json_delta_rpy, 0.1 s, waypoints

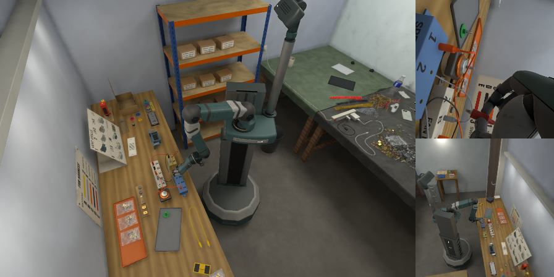R 269 -426 122, -15 -83 -53, 95 -27 16, 1, tips 19 34 106, 19 56 107, 7 45 63. Base. Camera 1029 -130 1311, -66 -6 -75, -9 100 0

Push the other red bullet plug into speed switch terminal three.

{"arm": {"position": {"x": 4.5, "y": 5.4, "z": -30.0}, "rotation": {"roll": -0.6, "pitch": 0.7, "yaw": 0.9}, "grip": 0.00, "thumb": {"thumb_x": 0.4, "thumb_y": 7.7, "thumb_z": -4.1}, "index": {"index_x": 0.9, "index_y": -6.9, "index_z": -4.0}, "middle": {"middle_x": 0.0, "middle_y": 0.0, "middle_z": -0.1}}, "base": {"forward": 1.0, "left": 0.0, "turn_left": 0.0}}
